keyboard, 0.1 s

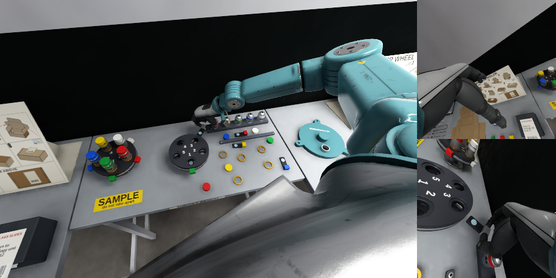R -20 530 448, -1 100 0, -91 -1 41, 7, tips 18 31 107, 18 61 108, 6 45 62. L -510 60 90, 0 100 0, 52 0 -85, 96, tips 15 12 123, 21 -106 124, 4 -106 125. Base. Head -31 54. Camera 588, 0 81 59, 100 0 0

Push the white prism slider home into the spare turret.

R> s1 x7
